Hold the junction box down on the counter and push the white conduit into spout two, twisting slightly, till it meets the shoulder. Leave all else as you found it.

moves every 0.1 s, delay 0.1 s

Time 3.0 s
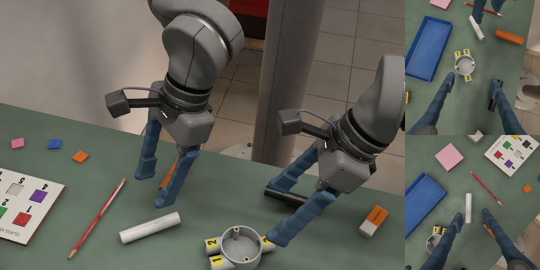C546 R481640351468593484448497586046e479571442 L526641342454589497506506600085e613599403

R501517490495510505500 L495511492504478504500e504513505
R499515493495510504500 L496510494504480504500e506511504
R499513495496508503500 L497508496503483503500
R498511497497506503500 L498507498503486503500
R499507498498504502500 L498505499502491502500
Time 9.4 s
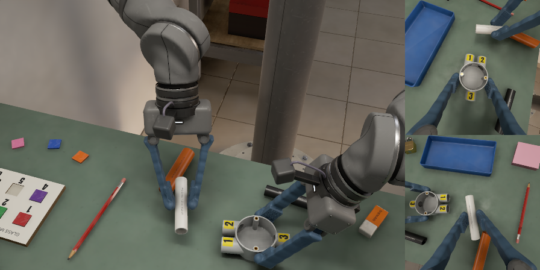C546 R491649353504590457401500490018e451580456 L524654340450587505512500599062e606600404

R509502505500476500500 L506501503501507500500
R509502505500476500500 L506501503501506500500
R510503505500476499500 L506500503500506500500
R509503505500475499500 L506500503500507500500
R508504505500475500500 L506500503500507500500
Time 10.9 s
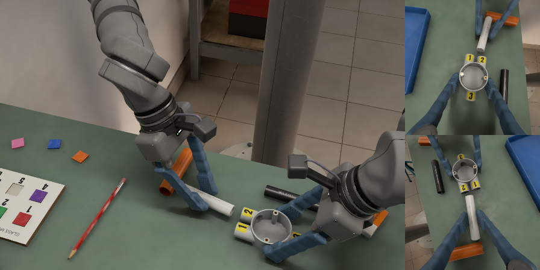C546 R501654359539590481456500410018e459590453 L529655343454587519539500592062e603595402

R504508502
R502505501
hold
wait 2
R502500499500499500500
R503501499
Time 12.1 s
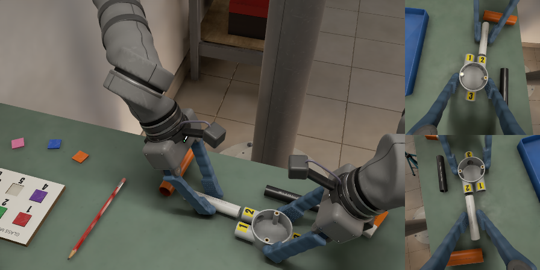C546 R503656359539590483461500408018e462590451 L530655343454587520540500592062e602594402

R506500498
R506500497
R506500497
R505500498
hold
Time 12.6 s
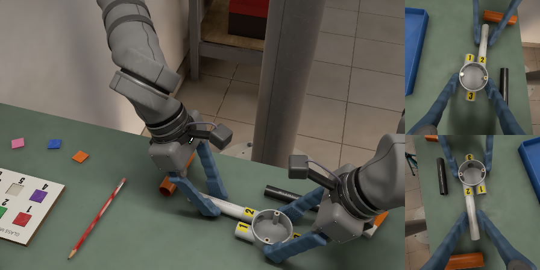C546 R506656358539590483461500408018e464590450 L530655343454587520540500592062e602594402

hold
R503500498495500502500
R505501497490500504500 L499501501
R507501497486500506500 L498501502
R508500497486500505500
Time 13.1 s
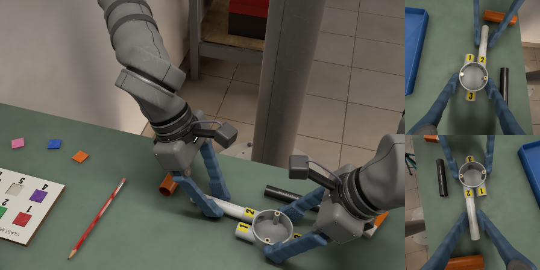C546 R506656357535590476461491409018e460591453 L530655343454587519539500592062e603594402

R508500497493500502500 L496501503
R508500497501500498500 L495501503
R507500497509500496500
R508500497512500495500 L494502503
R508499497512500495500 L494502503501500500500
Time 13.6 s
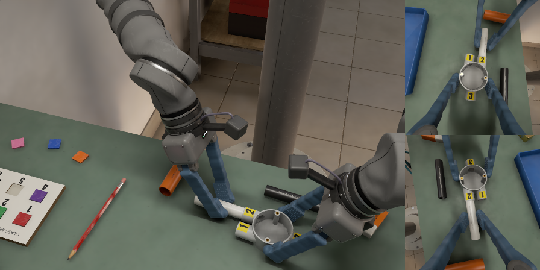C546 R508657356536590477461492408018e462591452 L530655343454587519539500592062e603594402

R509499498509501495500 L493502504
R509499497502501498500
R510499497494500501500
R510500497489500503500e480502510
R511500497487500503500 L492502505
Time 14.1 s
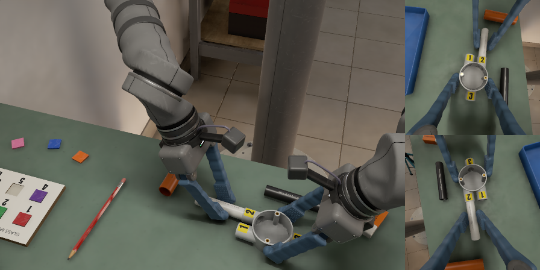C546 R508657356536591480460495408019e464590451 L530655343455587519539500592062e602594402

R510499497488500502500
R510499497491499501500 L492502505501499500500
R510499498498499499500
R510499498505499496500
R510499498510499494500 L492502505
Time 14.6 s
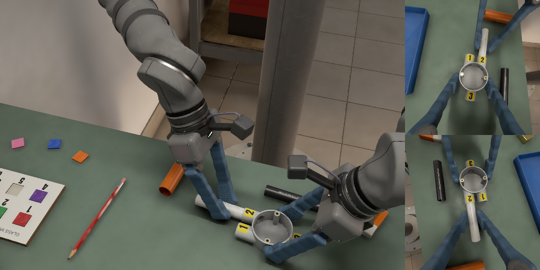C546 R509657356532590471461485409018e460590453 L530655343455587519538500592062e602594402

R510499498511500493500
R509499498505500496500 L491502505
R509499498499500499500
R509499498496500500500
hold
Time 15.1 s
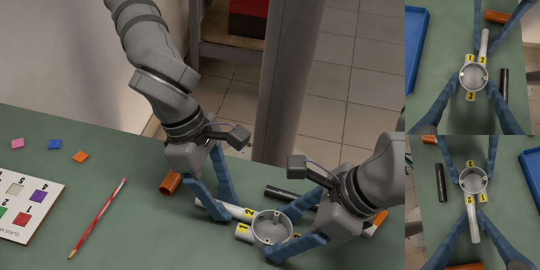C546 R509657356535591477460492409018e464590451 L529655343455587519538500592062e602594402

hold
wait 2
R509498498 L491502506501500501500
R510498497 L490502506501500502500
R511498497 L489503506
R512497497 L489503507
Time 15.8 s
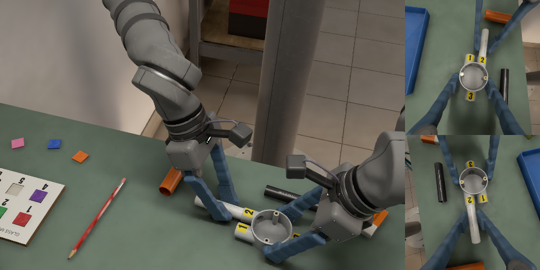C546 R510657356535591476460491409019e464590451 L529655343454587519538500592062e603595402

R512497497 L489503507501500502500
R512498497 L489502507
R511498497 L490502506
R511498497
L490502506
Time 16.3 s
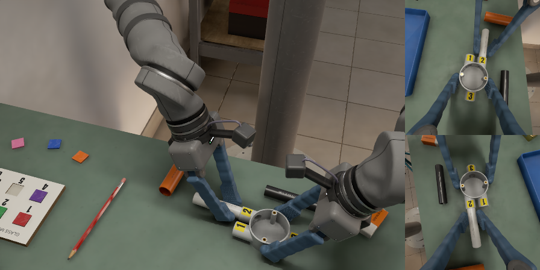C546 R511656355535591476460491409019e464590450 L528656344453586519538501593062e603595402

hold
hold
hold
R509498497 L497502503
R510499497 L502502501
R511499497 L507501499
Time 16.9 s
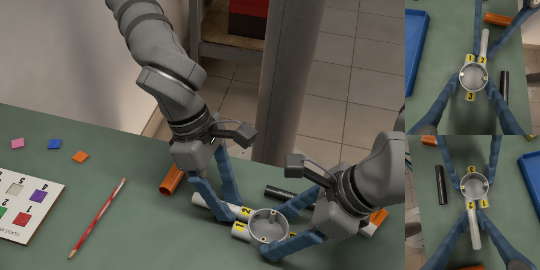C546 R512656355535591476461491409018e465590450 L529656344453586519538501593062e603595402

R510499497 L509501498
L506501498
hold
hold
hold
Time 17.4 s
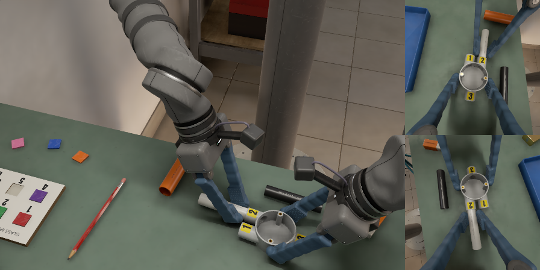C546 R514656354536590476460492409018e466590449 L531656343452586519538500592062e604595402

R500500500499500500515 L500501500500500500510
L500501500500500500508
R500500500
hold
L500501500
hold
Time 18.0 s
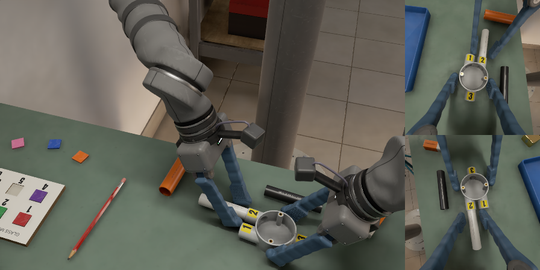C546 R514656354536590475460491409033e466590450 L531656343452586519538500592070e604595402

R498500500
R491500504501500501500
R481500508 L501500500
R469500513502500503500
R460500516502500504500 L502499499
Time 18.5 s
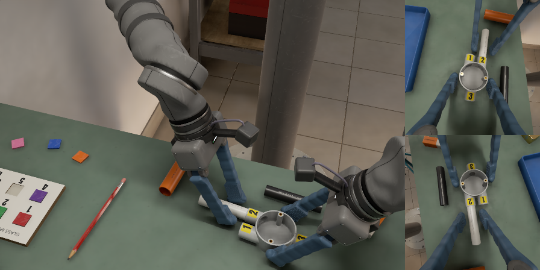C546 R508656357534591476461491409033e462590451 L531656343453586519538500592070e604595402

R459500517502500504500e472494514
R462501516502500504500
R470501512 L501500500
R479501509 L501500500
R488500505501500501500
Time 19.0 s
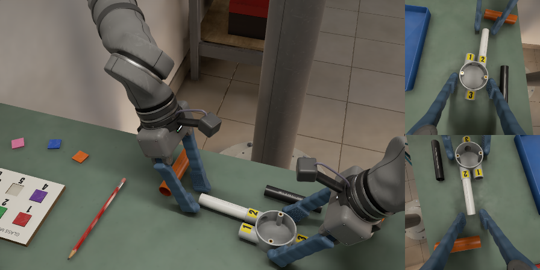C546 R494656362530593478461491408033e453588457 L532656343452586519538500592070e605595402

hold
hold
hold
R500500500500500500466 L500500500500500500460
L500500500500500500460
R500500500 L500500500500500500460
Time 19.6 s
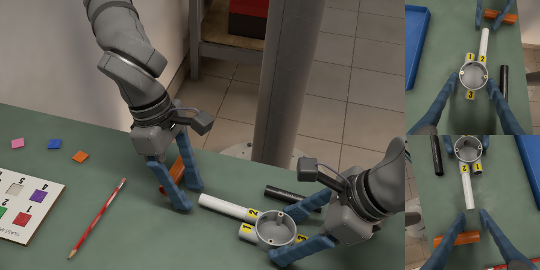C546 R494656363530593479461491408033e452588457 L532656343452586519538500592065e605595402

L500500500500500500460
L500500500500500500490
L500500500500500500490
L500500500500500500490
R503501499 L500501500
R506501497
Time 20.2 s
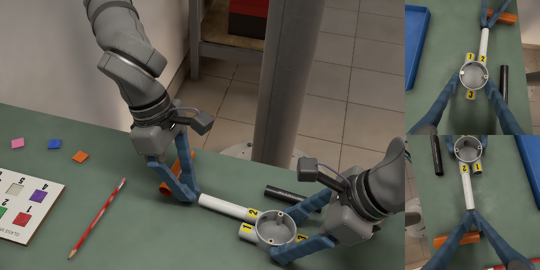C546 R494656363530593478461491408000e452588457 L532656343452586519538500592061e605595402

R508500497 L497502501
R508499496 L495502502
R508499497501500499500 L493502503
R510499496502500498500 L491502504
R512498496504500498500 L490502504
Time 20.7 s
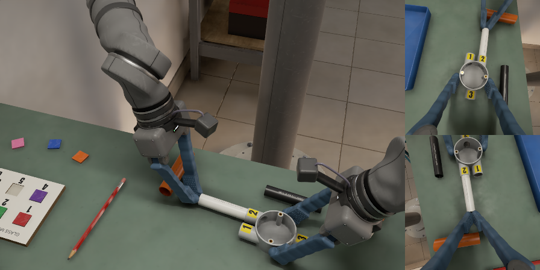C546 R495657362529593479461492408000e454588456 L532656342453586519538500593061e604595402

R513498496504499497500 L489503505
R515498496504499497500
R515499496504499497500 L488503506
R514499496503500497500 L488503507
L488503507501501501500
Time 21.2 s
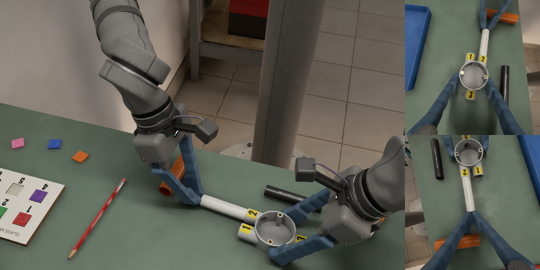C546 R496656361531594485461498408000e459587452 L531656342453586519538501593061e604595402

R513498496
hold
R510499497 L493502505
R507500499 L496502504
R504500500 L499501502e498504502
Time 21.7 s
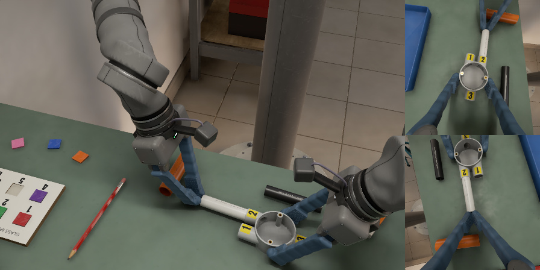C546 R496656361532594486461500408000e460588452 L531656342453586519538500593062e604595402

R500501501 L501501501
R499501501 L502501501
hold
hold
hold
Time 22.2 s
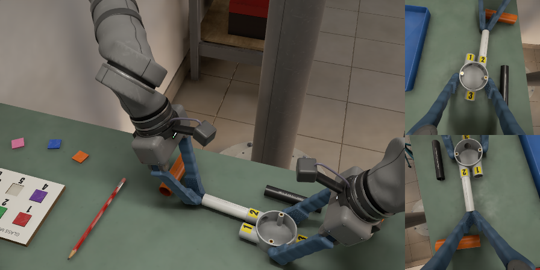C546 R496657362533593486461500408000e459588453 L532656343452586520539500592062e604596402

hold
R500500500500500500534
hold
hold
hold
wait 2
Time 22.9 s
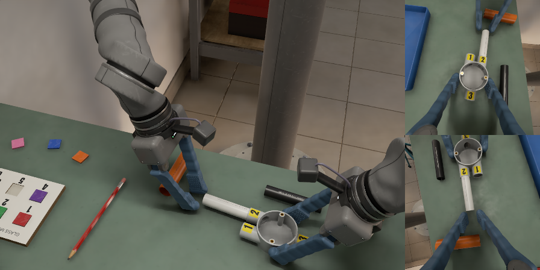C546 R496657362533593486461500408034e459588453 L532656343452586520539500592062e604596402

R505500498
R515500494
R527499489
R535499486500501500500
R536499485
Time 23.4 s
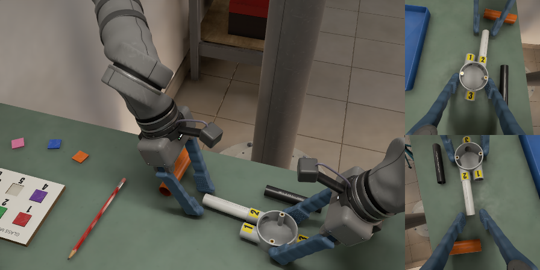C546 R503657359533593486461500408034e464588450 L532656343452586520539500592062e604596402

R532500487
R523500491500501500500
R513500495
hold
hold
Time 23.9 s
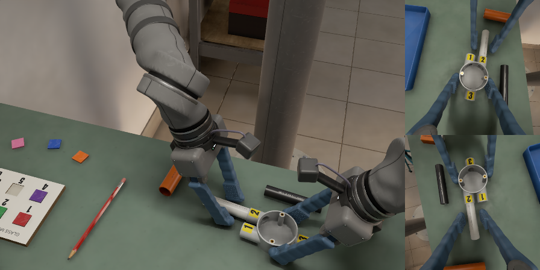C546 R512656356533593486460500409034e473588446 L532656343452586520539500592062e604596402

hold
R500500500500500500466
hold
hold
hold
hold
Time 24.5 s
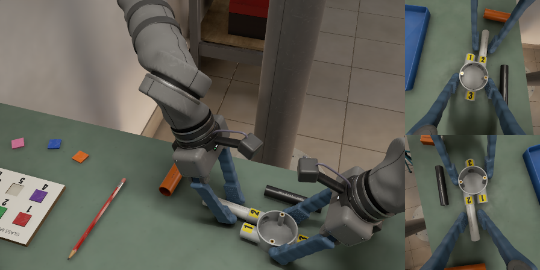C546 R512656356533593486460500409019e473588446 L532656343452586520538500592062e604596402

hold
hold
R498500500
R497500501
hold
R497500501 L500501500
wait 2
R499500500500500501528 L501501499500500499523
